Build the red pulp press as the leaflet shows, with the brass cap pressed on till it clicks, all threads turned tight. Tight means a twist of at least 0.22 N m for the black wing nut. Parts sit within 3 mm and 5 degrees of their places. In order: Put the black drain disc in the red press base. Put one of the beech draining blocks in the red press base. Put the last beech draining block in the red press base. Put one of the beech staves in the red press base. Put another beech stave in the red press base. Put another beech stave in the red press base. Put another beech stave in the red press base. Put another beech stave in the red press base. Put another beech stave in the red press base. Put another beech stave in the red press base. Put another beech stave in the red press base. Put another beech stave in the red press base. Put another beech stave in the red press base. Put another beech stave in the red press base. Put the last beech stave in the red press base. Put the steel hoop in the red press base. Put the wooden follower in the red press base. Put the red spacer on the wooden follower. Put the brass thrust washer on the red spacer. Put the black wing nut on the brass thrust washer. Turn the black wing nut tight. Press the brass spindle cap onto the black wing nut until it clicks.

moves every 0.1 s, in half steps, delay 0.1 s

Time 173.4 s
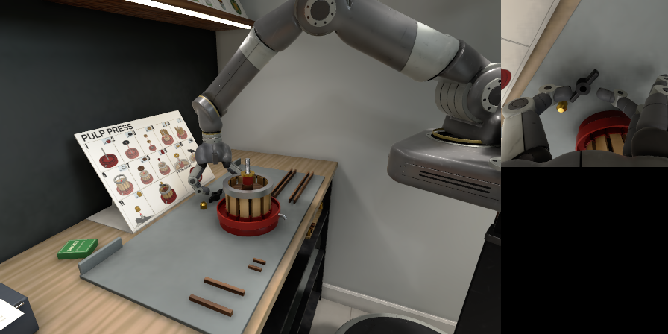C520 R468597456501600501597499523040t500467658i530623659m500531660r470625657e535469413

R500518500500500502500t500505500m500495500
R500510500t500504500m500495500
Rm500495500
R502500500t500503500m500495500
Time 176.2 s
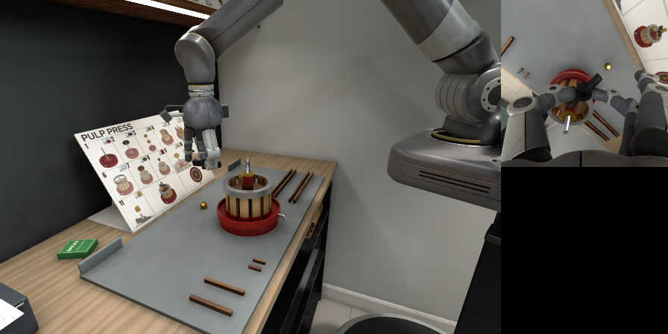C520 R471557422499600501446499584022t500475657i530595676m500520660r470595676e558440411

R573450503499422498500
R576454508499422498500
R576464510500422498500
R570480509500428498500
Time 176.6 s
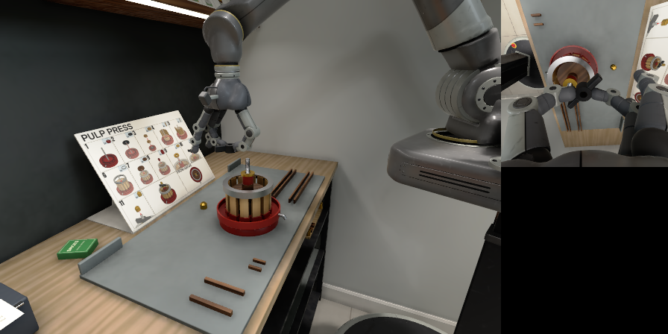C520 R488547423499600500408499539022t500475657i530594676m500520660r470595677e574429415

R548510505500452498500
R522534503499478498500
R506528501
R500510500500500498500
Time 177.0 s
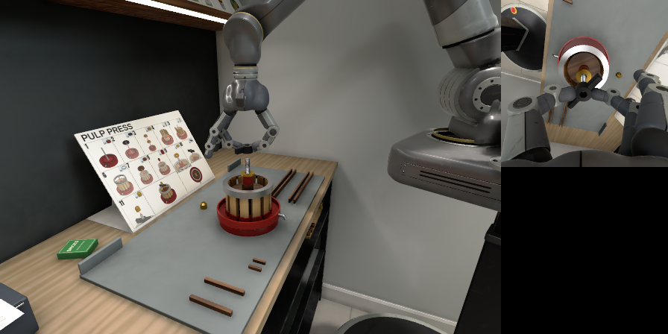C520 R494551424499600500401500516022t500475657i530594676m500520660r470595677e578427416

hold
hold
hold
hold
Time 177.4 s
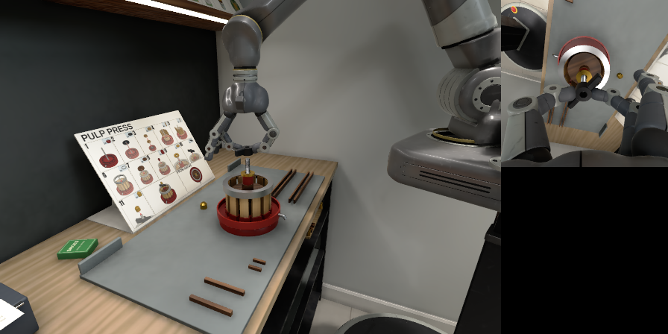C520 R494551423500600500401500516022t500475657i530594676m500520660r470595677e577428416

R500508500
R500520502
R500526502
R500526500
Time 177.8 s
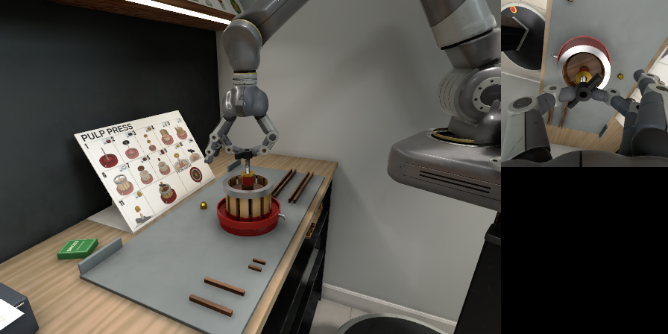C520 R494554424500600500401500516022t500475657i530594676m500520660r470595677e576428416

R500528498
R500530500
R500528500
R500522500
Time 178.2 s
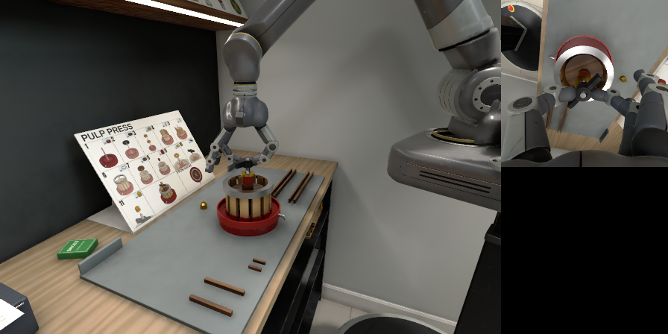C520 R494560424500600500401500516022t500475657i530594676m500520660r470595677e572430417

R500510500
R500502500
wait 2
R502502499t500504498m500493497
Rt500501500m500499500
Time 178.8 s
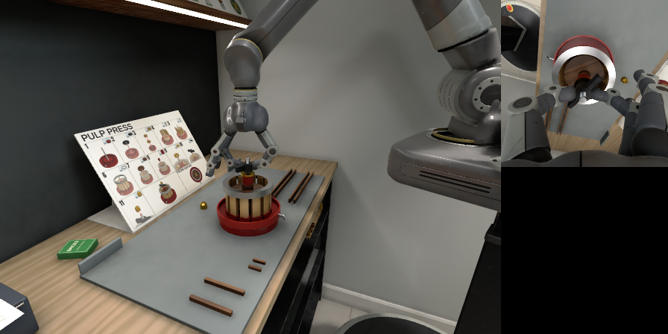C520 R494562424500600500401500516021t500475657i530594676m500519660r470595677e571431417

R499502498t500498500m500501500
R495500497t500499500
R489494495t500498500m500501500
R485486492t500500499m500500499
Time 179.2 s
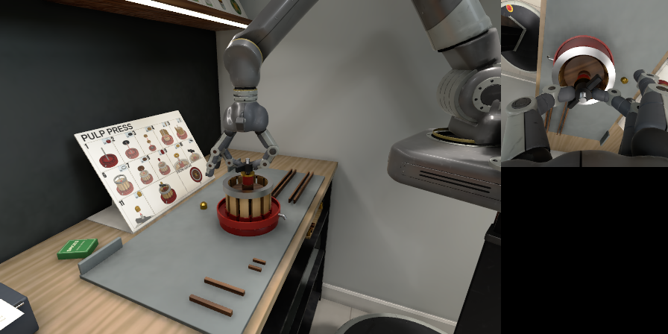C520 R494562423500600500401500517025t500472658i530594676m500521660r470595677e571431417

R484480490t500492501i500510495m500510500r500510495
R482480488t500498499i500515492m500505500r500516491
R477486486t500491502i500520489m500513502r500517490
R475496484t500492502i500519488m500508501r500516489
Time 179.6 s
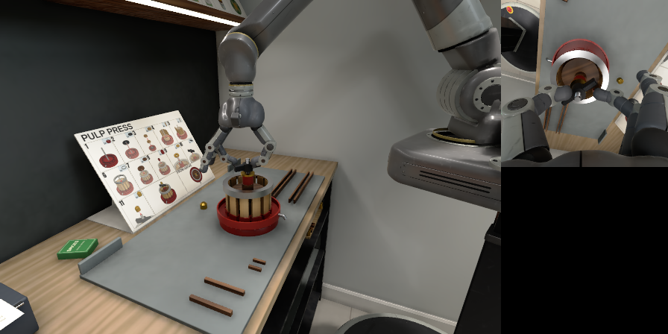C520 R491559421500600500401500516039t500465659i530605671m500527660r470605671e570432416

R467498484t500488510i500514490m500516513r500515489
R463500485t500480516i500509492m500519517r500512491
R457500490t500482514i500506495m500517514
R453502497t500489508m500514507r500503497
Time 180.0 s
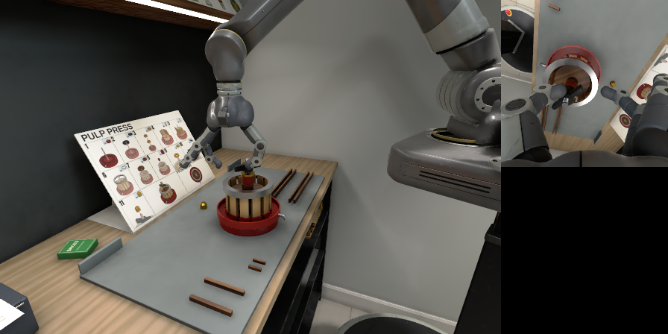C520 R484558418500600500401500516067t500453668i530620661m500543671r470621660e566434415

R451502517m500507502r500501499
R452500538r500501499
R471500559t500503498r500504496
R500500570t500502499r500504497
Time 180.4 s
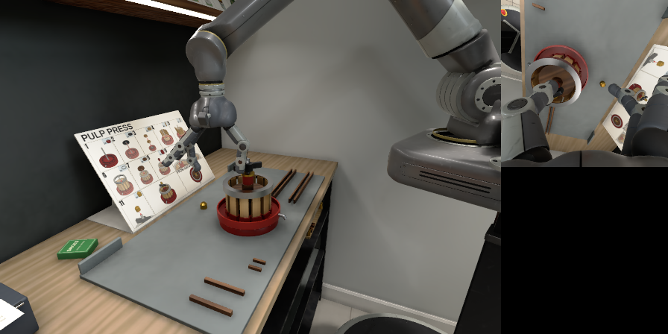C520 R473559423500600500401500517093t500440676i530625657m500556678r470622659e558441418

R535500562
R559500539r500502498
R569500504t500499500
R564500472
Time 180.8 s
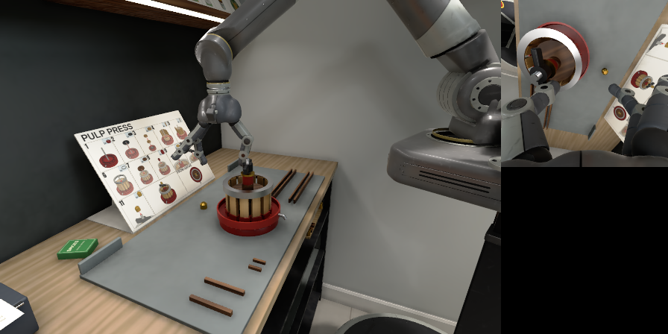C520 R479559434500600500401500517090t500443676i530625657m500556678r470625657e563438422

R540500444
R509500428t500498500
R475502434
R445500454
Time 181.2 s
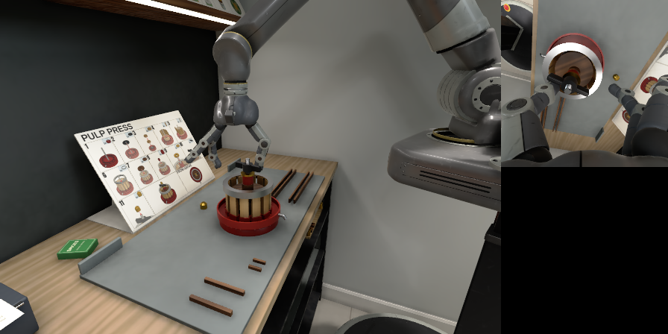C520 R487559422500600500401500516091t500441676i530625657m500556678r470625657e567434416

R432500490
R433500523
R456502553
R486502569t500502501
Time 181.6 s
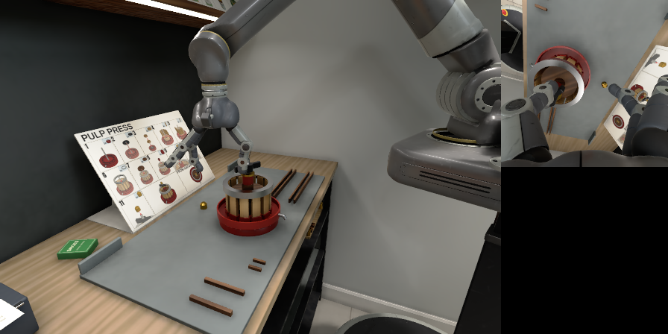C520 R474559421501600500401500516093t500439675i530625657m500556678r470625657e558441418

R521500567
R549500551t500502501
R566498518
R570498484
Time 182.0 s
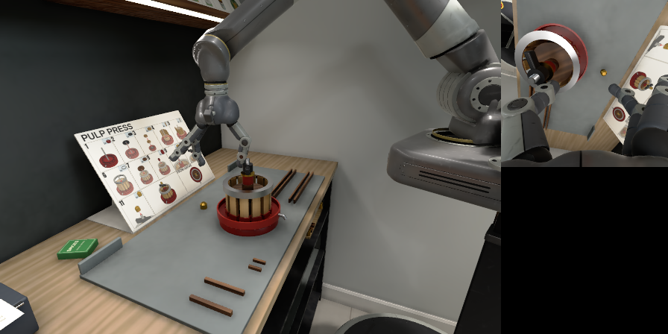C520 R478559433500600500401500517090t500442676i530625657m500556678r470625657e561439422

R551500451e532472471
R522500433
R485502433t500498499
R455502446t500498499
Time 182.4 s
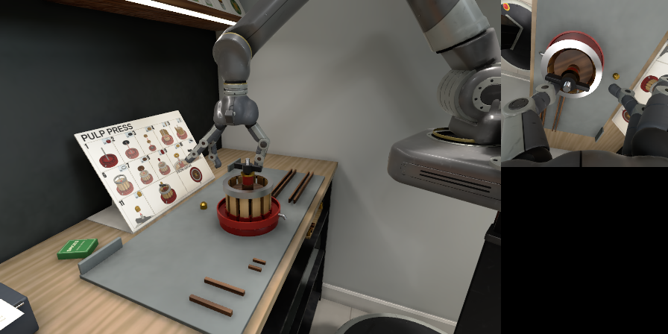C520 R488559425499600500401499516090t500443677i530625657m500556678r470625657e569433417

R436500476
R430500508
R447500543
R472500567
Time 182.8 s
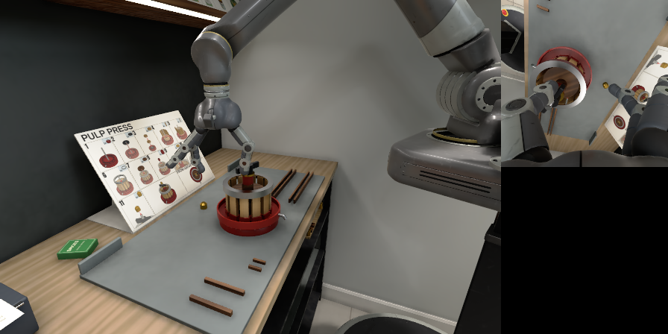C520 R475559420500600500401500516093t500439676i530625657m500556678r470625657e558440417

R508500570t500502500
R541502559t500502500
R563500529
R570498498
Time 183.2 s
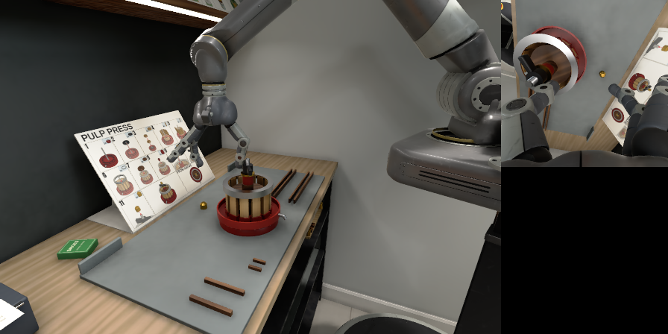C520 R476560432500600500401500517091t500442676i530625657m500556678r470625657e560439421

R558500463
R535500439
R500500430
R466500436t500498500
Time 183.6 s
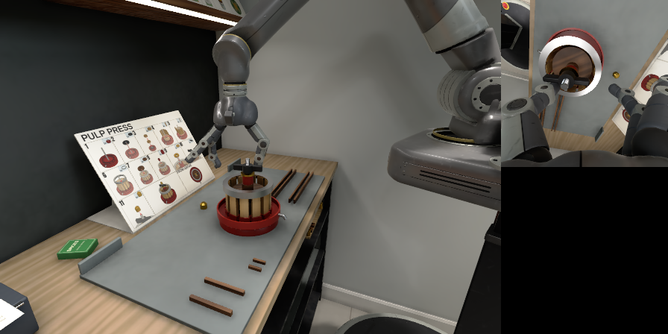C520 R488560427499600500401499516090t500443676i530625657m500556678r470625657e568433418

R441502463
R431502496
R441502533
R459500558
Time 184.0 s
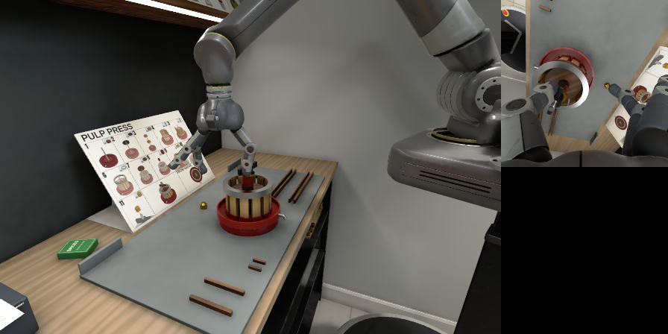C520 R476560419500600500401500516093t500439676i530625657m500556678r470625657e559440417

R493500570t500502501
R527500566t500503501
R558498541
R571498511
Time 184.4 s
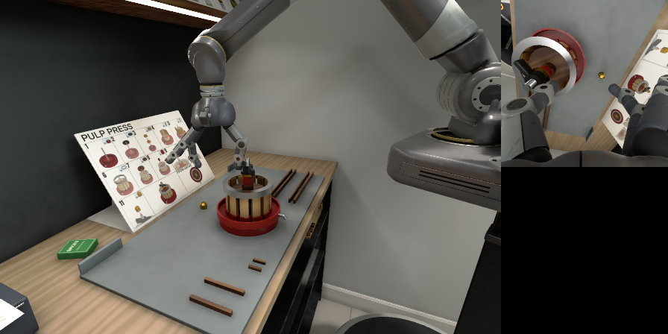C520 R475560432500600500401500517091t500441676i530625657m500556678r470625657e559440421

R564500480
R545502459
R524502452t500498499
R507500454t500497499
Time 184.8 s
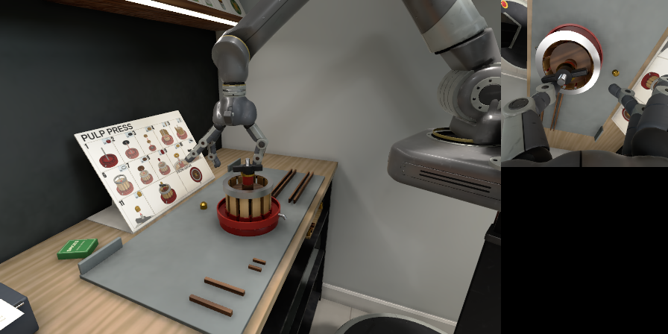C520 R488560428499600500401499516089t500443676i530625657m500556678r470625657e569433419

R496500464
R492500475
R493500486t500499500
hold
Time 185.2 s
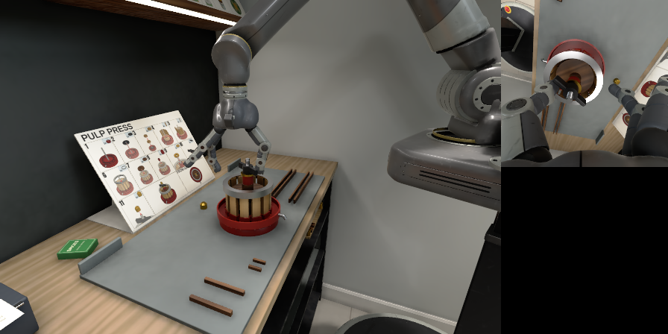C520 R488560421500600500401500516092t500440676i530625657m500556678r470625657e568433417

hold
hold
R526512510500494500500m500492500
R547520519500490500500m500488496
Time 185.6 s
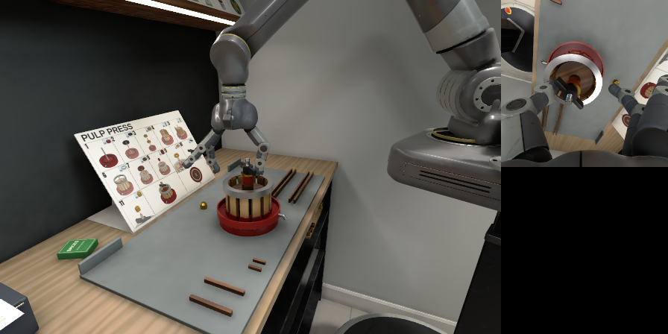C520 R488560421500600500401500516093t500440676i530625657m500556678r470625657e568433417

R534498514500498500500m500488495
R505470503500502500500m500488488
R499472498500468500500t500501500m500492492
R506488501500428500500t500508500i500499501m500493500r500497503
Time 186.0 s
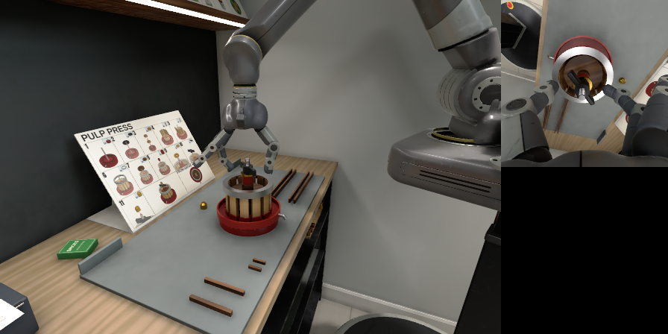C520 R494560423500600500401500513079t500440676i530624657m500542672r470625657e572430417

R507498504500406498500t500504500i500500499m500498496r500499500
R503500503500400498500t500511499m500497493
R500500500500398500500t500512493i500501499m500499493
R502500500498400500500t500512491m500498495r500503497
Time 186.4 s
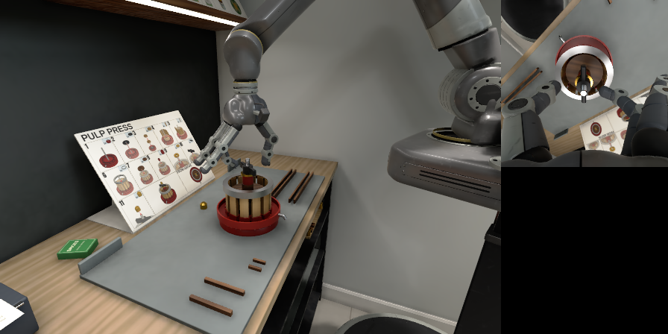C520 R494558423500600500413500450067t500445676i530622660m500535665r470622660e574430422

R504500501500398500500t500512486
R502500500500398500500t500512490i500503497m500498499
R500500498500400500500t500511498i500499500m500490496r500502498
R500500500500400500500t500499500i500502498m500500499r500505496e502504517
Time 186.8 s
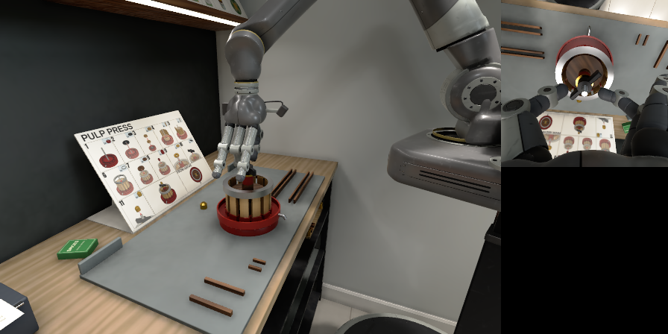C520 R495558423500600500474500403048t500462663i530622659m500533661r470620661e575431427

R501500502500398500500t500498496
R502500500500398500500t500498496m500504501
R502500500500400500500t500500496m500503501r500504496
R500500500500398500500i500505496
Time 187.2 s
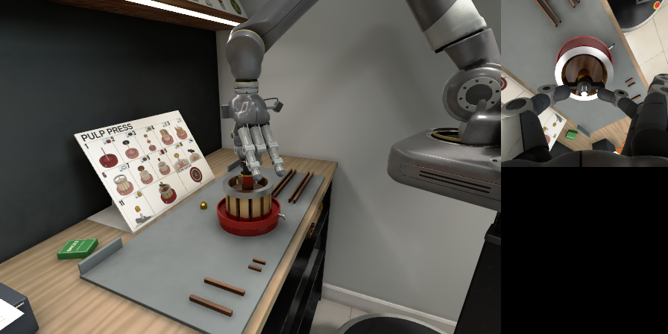C520 R495558423500600500550500413045t500464659i530621661m500532660r470622659e575432432

R500500500500398500500
R502500500500406500500r500504496
R502502500500436500500i500501499
R500502498500470500500e500510525
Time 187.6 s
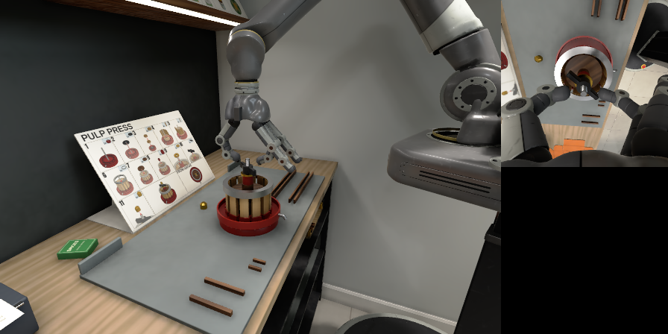C520 R495558424500600500597500478046t500464658i530625657m500533660r470621660e576434438

R500502498500484500500e499516537
R502500500500486500500e501520546
R502500500500486500500e500524549
R500500500500486500500e500528551
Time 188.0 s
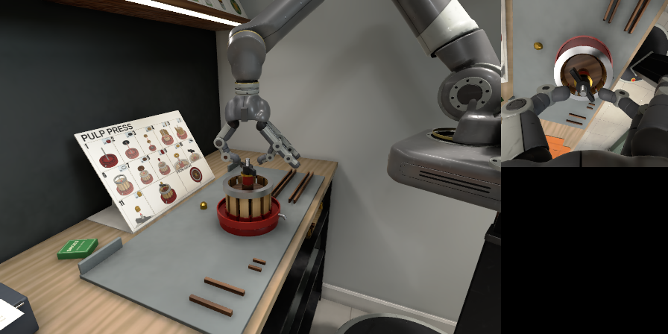C520 R496558423500600500600500492046t500464658i530625657m500533660r470622660e576438448

R500502500500486500500e499532555
R500502500500486500500e498540559
R502502499500486498500e496552567
R503504497499484498500e493574583
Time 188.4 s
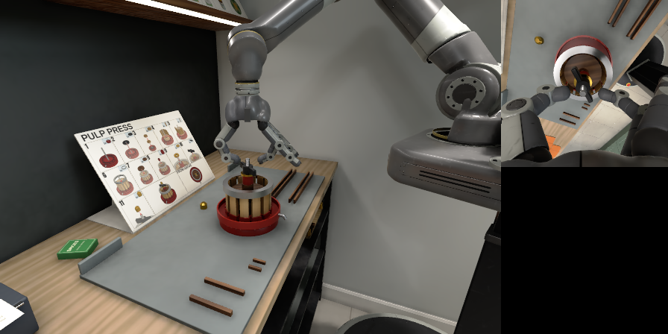C520 R496559423500600500600500503046t500464658i530625657m500533660r470622660e576447461

R500500500500486500500e492596593
R497498503500492502500e491608588
R497498503e490610574
R498500501e491578545
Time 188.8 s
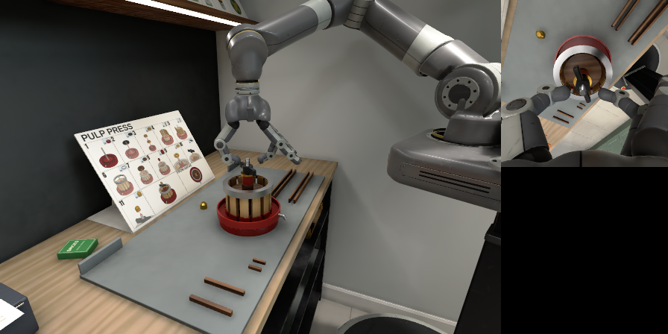C520 R496558423500600500599500512046t500464658i530625657m500533660r470622660e574469480

Re494534517
R500500498502500500500
hold
hold
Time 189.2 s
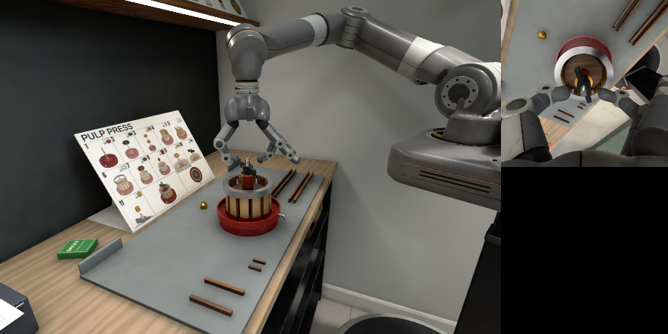C520 R495558424500600500599500512046t500464658i530625657m500533660r470622660e574473482

hold
hold
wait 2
R502514499500504500500t500499501m500499500r500503497
R502526499498508500500t500501500i500497502m500495498r500501499
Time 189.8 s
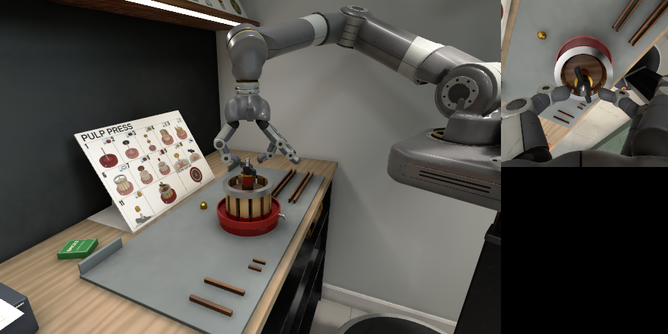C520 R495558424500600500599500512046t500464658i530625657m500533660r470622660e574473482

R500528498498512500500t500502500i500499500m500497500r500503497
R500522498500516500500t500502499i500499501m500497499r500503497
R500512498500528500500t500505498i500496504m500492498r500500499e495512503
R500504500500544500500t500505500i500501499m500496501r500504496e497510503
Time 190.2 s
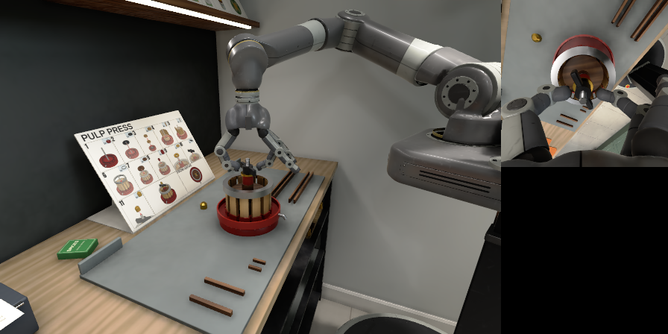C520 R496564423500600500600500503042t500465658i530623658m500530660r470621661e573476483

R500500500500566500500t500506500m500496501
R500500498500582500500i500503497m500497502e498508501
R500500498500588500500t500504500m500496500
R498500500500590500500t500499500m500495500e497512503
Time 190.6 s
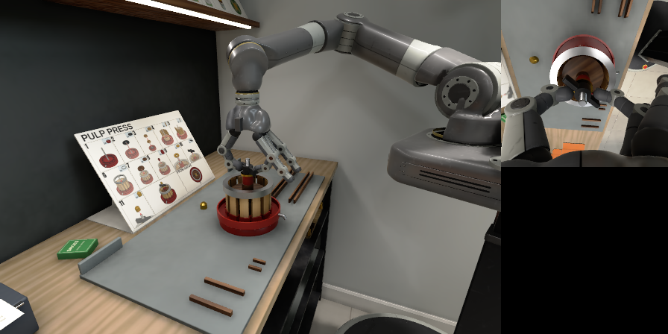C520 R496564423500600500590500456031t500470658i530623658m500525660r470619662e572478483

R500500500500592500500t500498500m500495500
R500500498500590500500t500501499m500498499e497512503
R498500500500590500500t500506498i500496504m500492496r500502498
R498500500500592500500t500511496i500493506m500486492r500499501e497512503
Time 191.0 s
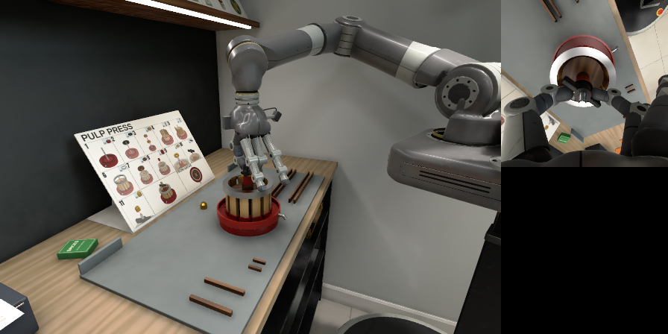C520 R495564423500600500533500406027t500470658i530625657m500521660r470620661e571480484

R500500500500592500500t500512495i500493506m500483491r500495504
R500498500500590500500i500492506r500493505e497516505
R500498500500590500500t500512495i500492506m500483491r500493505
R500498500500590500500t500512495i500492506r500493505e497514503
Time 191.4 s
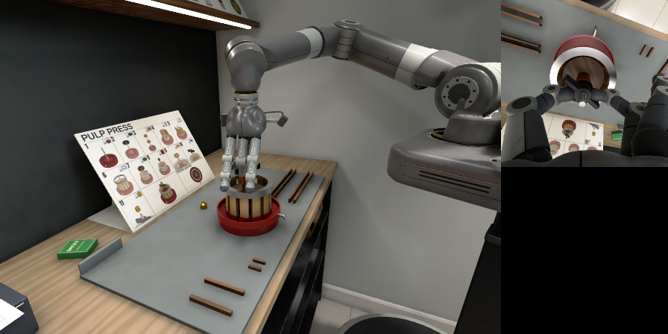C520 R495565423500600501472501404022t500473657i530618663m500518659r470615665e571483485

R500498500500590500500t500512495i500492505r500492505
R500498500500590500500i500492505m500482491e501516506
R500498500500592502500t500512495i500492505
R500500500500592502500i500492505r500496502e500522508
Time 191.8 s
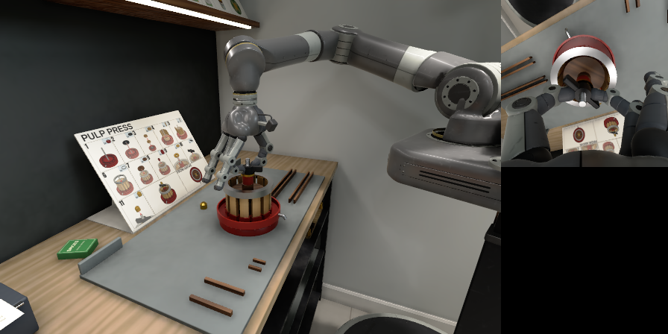C520 R494565423500600501417501444022t500474657i530608670m500519659r470606671e570486485

R502500500500590500500i500492504r500496502
R500500500500584500500e499520506
R500500500500568500500r500496502
R500500500500548500500i500496502r500496502
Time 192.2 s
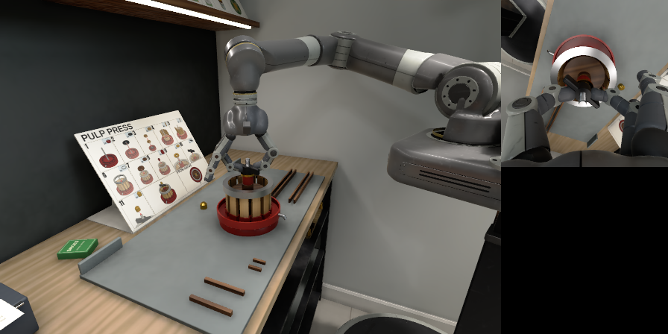C520 R494565424500600501400500507022t500474658i530598675m500519659r470601673e570490487

R500500498500526500500
hold
R500500498500504500500m500482491r500498501
hold
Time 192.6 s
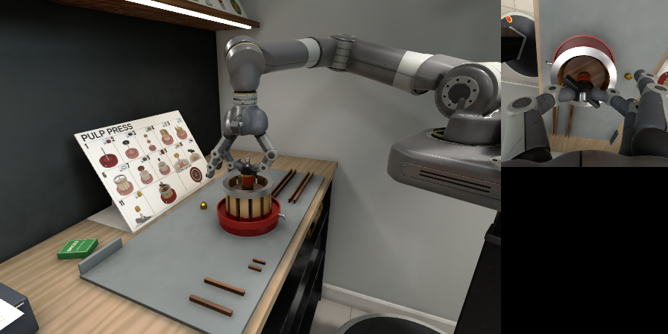C520 R494565424500600500404500528022t500474658i530595677m500519660r470598675e570491487

hold
R500498498t500509496m500486494
R500494498t500503499m500495498
Rt500499500m500501500r500501500
R500490498t500498500m500502500
R500476498t500496499m500503499
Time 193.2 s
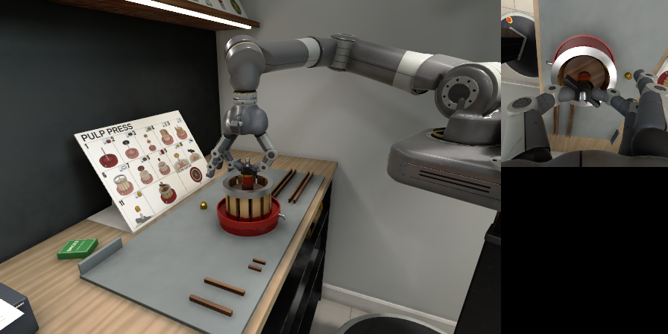C520 R494564424500600500404500529025t500473658i530594677m500521661r470598676e570490487

R498458500500502500500t500495500m500503499e503484497
R492430500500508500500t500491499i500515492m500512499r500512493e502470490
R482418500500518500500t500499500i500520488m500505500r500518488e498458483
R455458499500542500500i500521487e473482475
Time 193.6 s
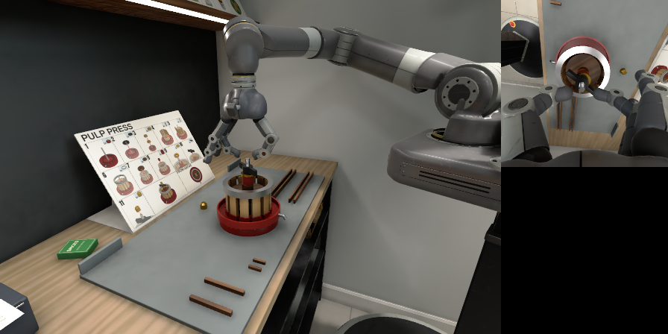C520 R493552424500600500406500534037t500467658i530601674m500527660r470603673e570486486

R430514500500564500500t500504500i500516489r500513491e451518472
R420556506500574498500i500512491r500511491e444546474
R425574511500576500500i500508494r500509493e449560480
R435582523500576502500e462564487
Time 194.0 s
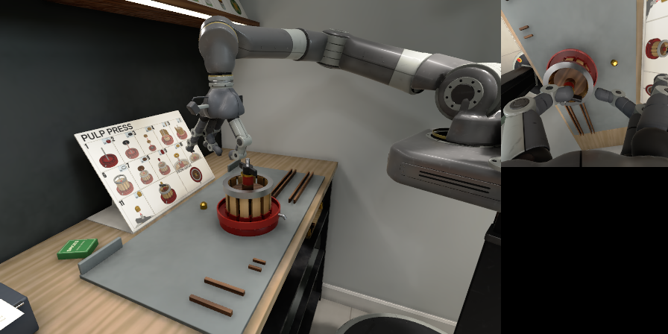C520 R477558424501600500438501579034t500470657i530622659m500527660r470620661e559491479

R440584537501576502500i500502498r500505496e471566491
R445584550501576502500e479566495
R452584556501572502500i500502498r500501499e484564496
R460588556501564502500i500504497r500501499e490564498
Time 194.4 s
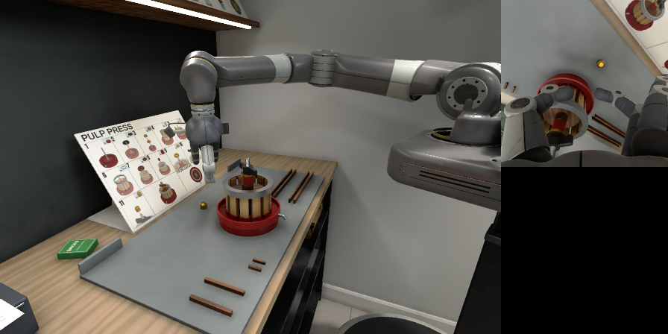C520 R466574433501600500485501599034t500470658i530622660m500527660r470624658e554502477

R468588546501552502500e494564499
R481574526500530502500i500502498r500502498
R493554511501512502500
R499530504501502502500
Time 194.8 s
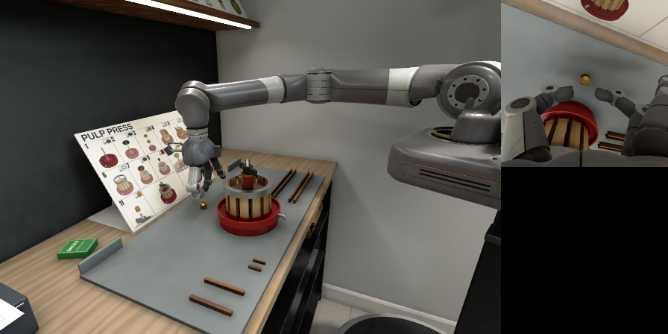C520 R460591441501600499517501599034t500470658i530625657m500527660r470623659e552514476

hold
Rr500503497
hold
hold
